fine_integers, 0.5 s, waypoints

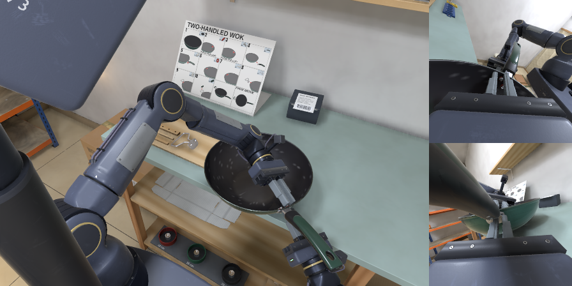R 441 -138 66, 59 76 28, 81 -57 -15, 7. L 462 -119 89, -52 -82 -23, -82 41 40, 13. Base. Camera -65 -205 746, 64 38 -67, 52 -86 0
44051,-13791,6588,-14083,-5564,-17307,710,46204,-11935,8937,11891,-13812,4127,1333,0,0,0

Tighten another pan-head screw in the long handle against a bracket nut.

44067,-13720,6660,-14068,-5568,-17309,458,46529,-11977,8570,18230,-5988,-2243,925,2,11,2
